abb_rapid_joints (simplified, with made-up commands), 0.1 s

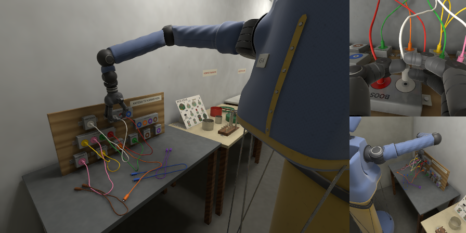R joints 108 60 -124 98 -77 1 87, 712 -564 264, -5 -13 -99, 77 63 -12, 0, tips 0 -15 161, 15 2 160, -15 11 161. Torso joints 882. Base. Camera 501 461 610, -13 -94 -31, -99 13 0
MoveAbsJ [107.5,60.0,-123.6,98.0,-77.4,1.4,86.5], v10, fine, tool0;
g_MoveTo 0.0;
Set_thumb [0.0,-14.7,160.5];
Set_index [15.2,2.5,160.4];
Set_middle [-15.2,11.2,161.1];
Set_torso [881.5];
Set_base [0.0,0.0,0.0];

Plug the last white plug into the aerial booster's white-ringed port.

MoveAbsJ [107.5,60.2,-123.6,97.8,-77.2,1.1,86.3], v20, fine, tool0;
Set_thumb [0.0,-0.8,152.2];
Set_index [15.2,-5.5,155.0];
Set_middle [-15.2,-0.1,155.5];
Set_base [0.1,-0.1,0.0];
